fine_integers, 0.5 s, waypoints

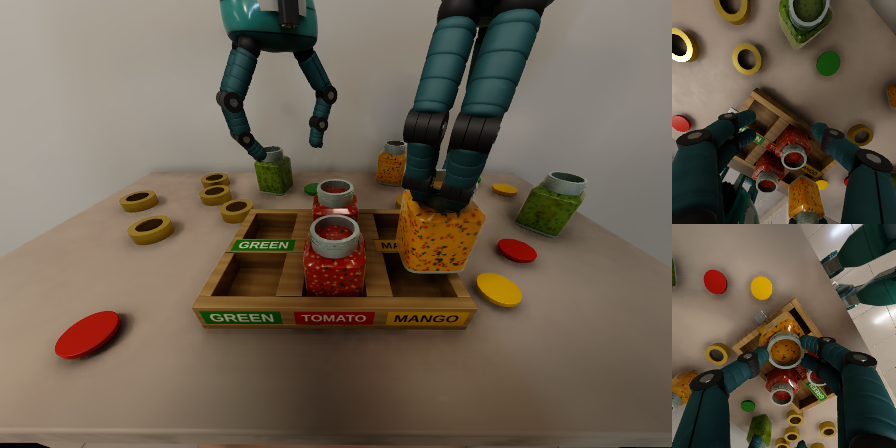R 356 -85 128, 0 -1 -100, -82 57 -1, 30, tips 0 -24 144, 12 24 146, -12 24 146. L 479 60 122, -2 0 -100, 56 -83 -1, 62, tips 0 40 145, 12 -39 147, -12 -39 146. Base. Head 0 35. Camera 196 0 194, 82 0 -57, 0 -100 0
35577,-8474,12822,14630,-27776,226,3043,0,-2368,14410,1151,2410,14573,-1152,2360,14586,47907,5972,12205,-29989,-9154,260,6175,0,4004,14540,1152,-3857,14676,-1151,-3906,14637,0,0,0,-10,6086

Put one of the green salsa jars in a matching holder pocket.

34725,-7887,12527,14697,-27702,46,1541,0,612,13006,1151,-95,13660,-1152,-144,13667,57811,10350,12198,-30375,-8044,70,6171,0,4072,14538,1152,-3895,14678,-1151,-3860,14700,0,0,0,-12,6078
